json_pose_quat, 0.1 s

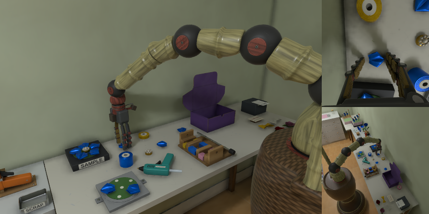R 752 321 22, -2 0 -100, -99 -11 2, 68. Base. Camera -166 703 564, 78 -52 -35, -57 -82 -3
{"arm": {"position": [0.752, 0.321, 0.022], "rotation": [0.007, 0.745, -0.667, -0.005], "gripper": 0.068}, "base": [0.000, 0.000, 0.000]}

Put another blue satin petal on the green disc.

{"arm": {"position": [0.751, 0.321, 0.018], "rotation": [0.006, 0.745, -0.667, -0.001], "gripper": 0.037}}
